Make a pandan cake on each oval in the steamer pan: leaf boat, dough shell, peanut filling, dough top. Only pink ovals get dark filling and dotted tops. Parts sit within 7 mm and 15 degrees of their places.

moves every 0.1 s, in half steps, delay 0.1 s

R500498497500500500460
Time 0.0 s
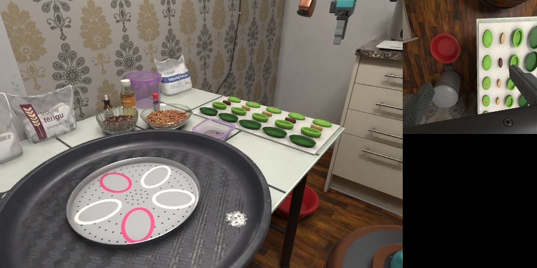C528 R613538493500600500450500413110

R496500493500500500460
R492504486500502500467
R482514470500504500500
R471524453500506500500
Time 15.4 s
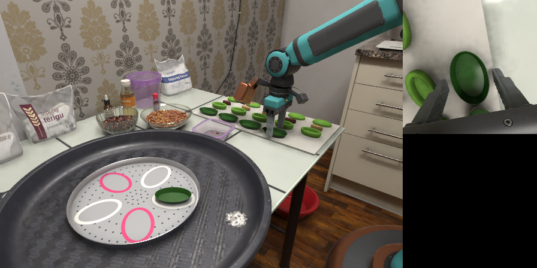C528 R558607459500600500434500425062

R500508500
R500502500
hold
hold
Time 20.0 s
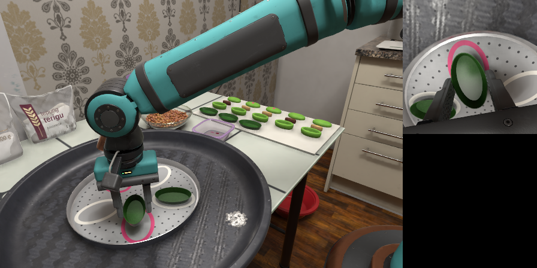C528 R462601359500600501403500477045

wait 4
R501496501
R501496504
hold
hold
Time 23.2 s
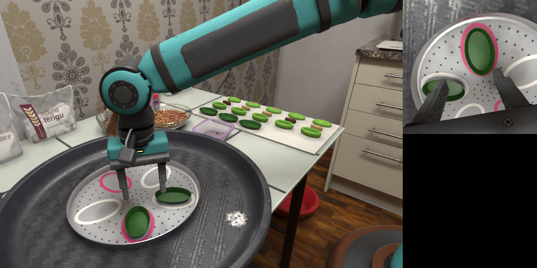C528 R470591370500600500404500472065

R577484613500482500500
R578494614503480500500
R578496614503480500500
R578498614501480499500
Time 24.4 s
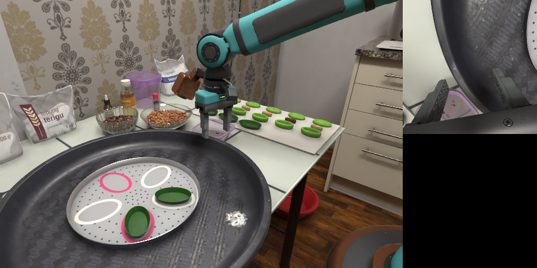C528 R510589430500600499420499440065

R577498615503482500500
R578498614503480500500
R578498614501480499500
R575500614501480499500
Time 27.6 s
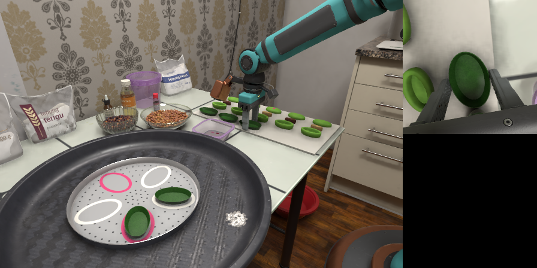C528 R540608475499600500440500420057

R500496497501500499492
hold
hold
R501498499
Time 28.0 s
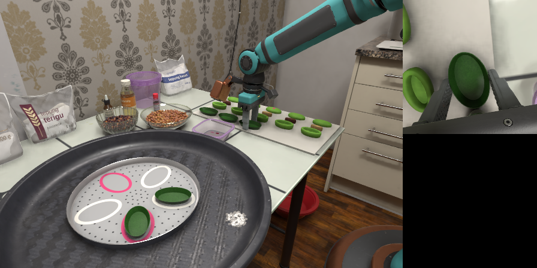C528 R540608475500600501440501420052

R501498499500500500491
hold
hold
hold
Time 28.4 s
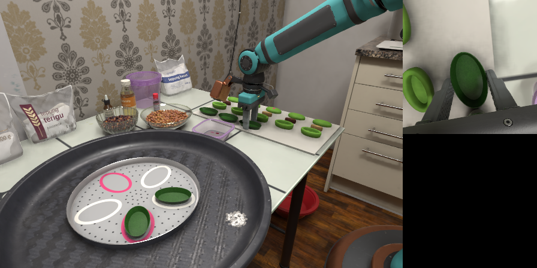C528 R540608475500600501440501420046

hold
hold
R501488499499500501496
R500472497499500501509
R497446494
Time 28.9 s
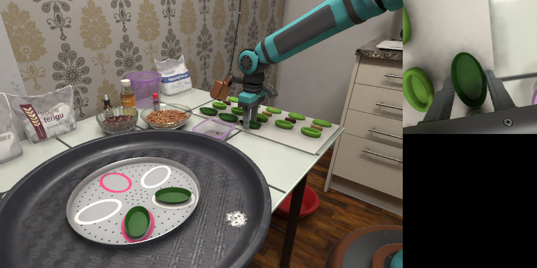C528 R540607475500600500440500420044

R490424487500498500500
R469414466500490500500
R448420441500482500500
R426444419500474500500
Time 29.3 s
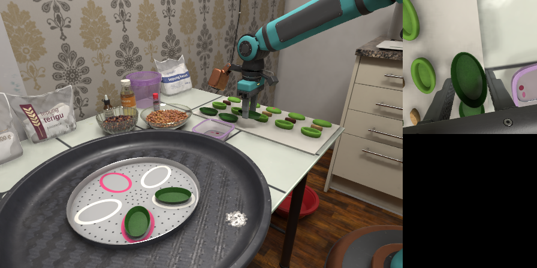C528 R535593470500600500444500417045

R415470407500472500500
R409488401500470500500
R406496401499468501500
R408498400499468501500
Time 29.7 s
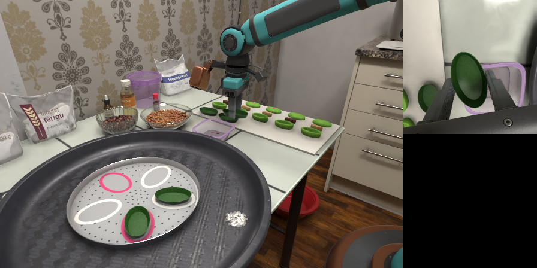C528 R520589454500600501460501409045

R408498400499468501500
R408498400499470501500
R408498400499470501500
R409500401499470501500
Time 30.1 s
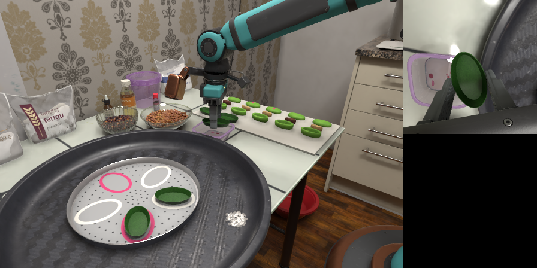C528 R503589437500600500478500403045

R409500401499468501500
R408500403499468501500
R406500401499468501500
R406498401499468501500
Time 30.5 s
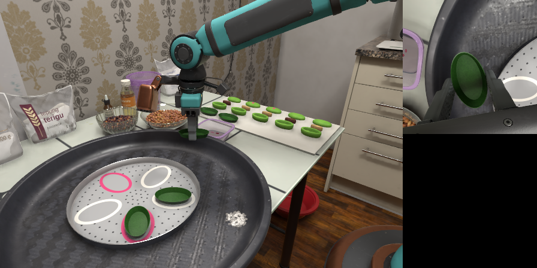C528 R486589419500600500497500400045

R408498400499468501500
R409498401497470500500
R408500403500470500500
R408500403500470500500
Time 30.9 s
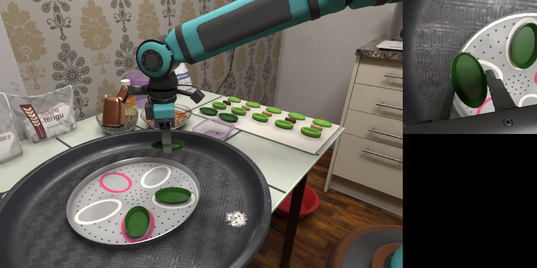C528 R470589402500600500516500401045

R408500403499468501500
R410500403499468501500
R409504404499468501500
R412512404499470501500
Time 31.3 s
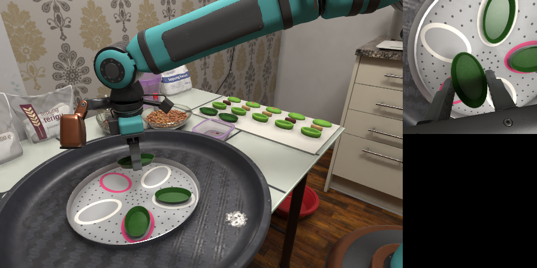C528 R453590385500600500535500406045

R415524410499472501500
R430538426499476501500
R448548444500482500500
R472544469
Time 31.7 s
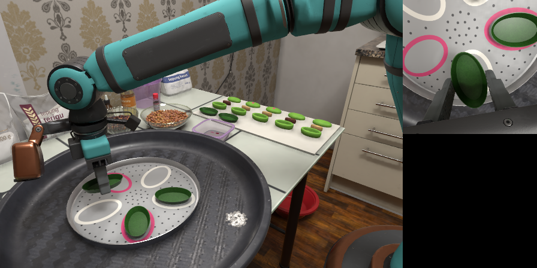C528 R440596371500600500549500413045

R489534486499496501500
R499518496499498501500
hold
hold
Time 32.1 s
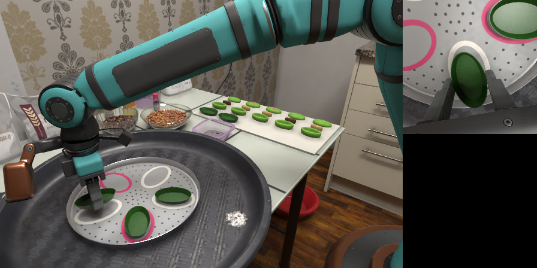C528 R438601369500600500551500414045

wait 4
R503496503
R504496504
hold
hold
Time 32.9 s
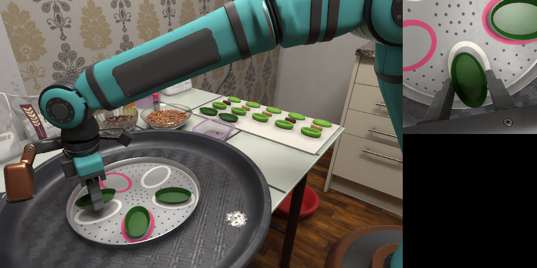C528 R438601369500600500551500414045

hold
R501508499
R499520499
R499530499
R500528500
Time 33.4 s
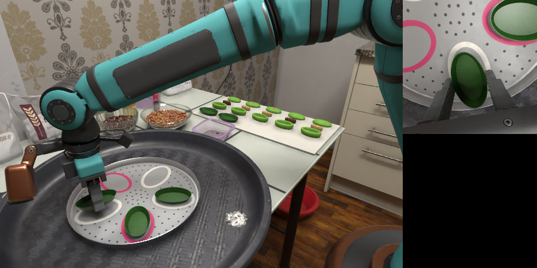C528 R438604369500600500551500414045

R503520500
R503512500
hold
R500500500500500500520
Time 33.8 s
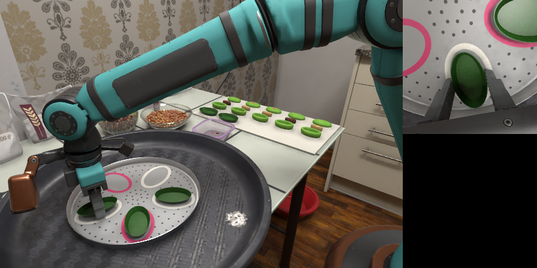C528 R438608369500600500551500414045

hold
R503498500
R503498500
hold
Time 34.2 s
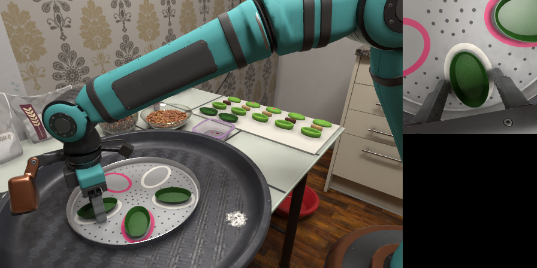C528 R438608369500600500551500414065

hold
R501486501
R503470503
R507444507500502500500
R513424516500504500500
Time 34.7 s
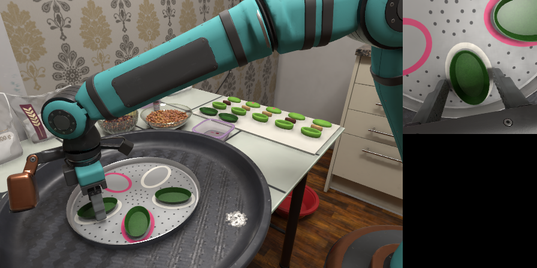C528 R438604369500600500551500414065

R529416541500512500500
R549422570500520500500
R567444594500528500500
R574464604500532500500
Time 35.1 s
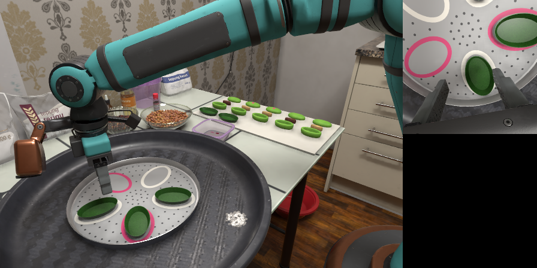C528 R445591379500600500542500409065

R577484610500534500500
R575492611500534500500
R578496611501534501500
R578496611501534499500
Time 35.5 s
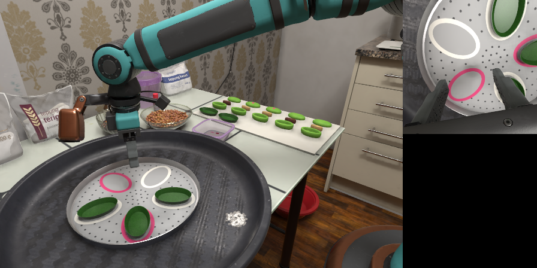C528 R458589399500600499522499402065

R578498611501534499500
R577498613501534499500
R578498611501534501500
R578496611501534501500
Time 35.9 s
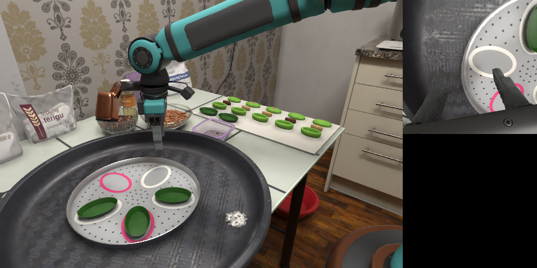C528 R472589418500600499501499400065

R578496611501534499500
R577498610501532499500
R575498611501532499500
R577496610501534499500
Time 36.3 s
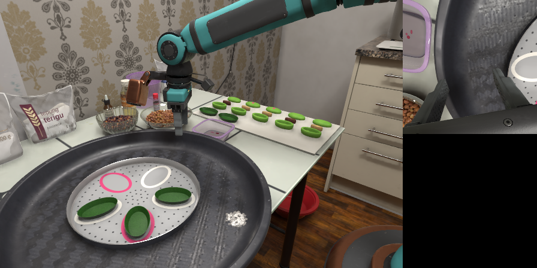C528 R485589438500600499480499402065

R578496611501534499500
R578498611501534499500
R578498611501534501500
R575498611500534500500
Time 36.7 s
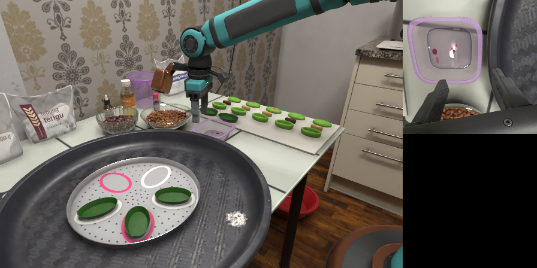C528 R499589458500600499460499408065

R575498611501534499500
R575500611501532499500
R575504608501532499500
R574512604503532500500
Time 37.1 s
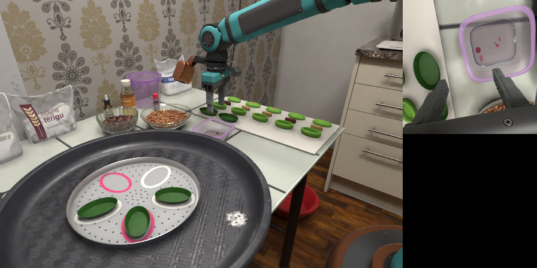C528 R512589477500600499442499419065

R560528587501526499500
R545542566501520499500
R525544537
R514536517
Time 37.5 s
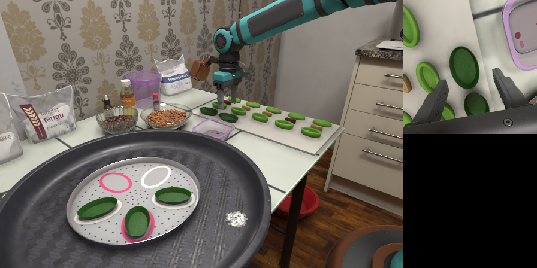C528 R521596490500600499431499427065

R506520503503502500500
hold
hold
hold
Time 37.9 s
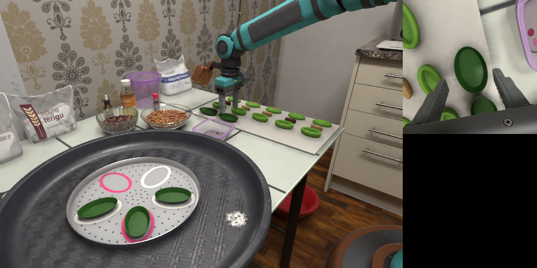C528 R522599491500600500431500428065

R499496499
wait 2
R499498496
hold
R499498496
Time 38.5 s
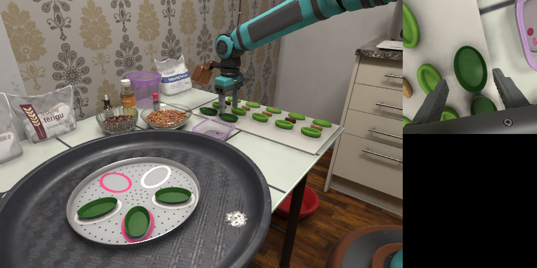C528 R522599491500600500431500428065

hold
hold
R500508497
R500522497499498501500
R500534497
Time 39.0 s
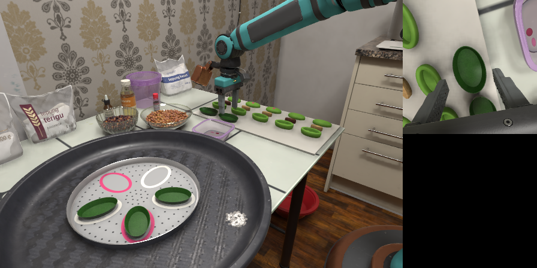C528 R521600491500600500431500428065

R501536499
R501530499
R500522497500500500492
R500514497
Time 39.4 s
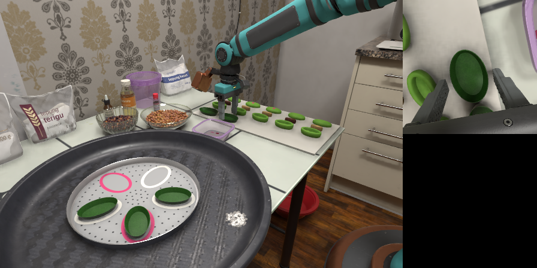C528 R521606491500600499431499427065

hold
R501502499
hold
R501498499500500500491
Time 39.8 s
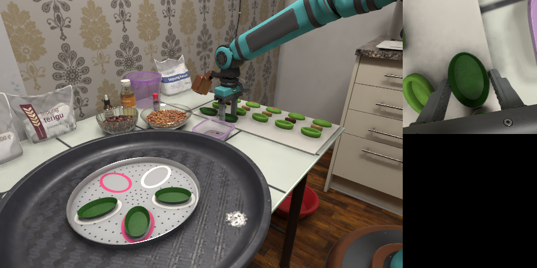C528 R521608491500600499431499427057

hold
hold
hold
R500498497501500499492
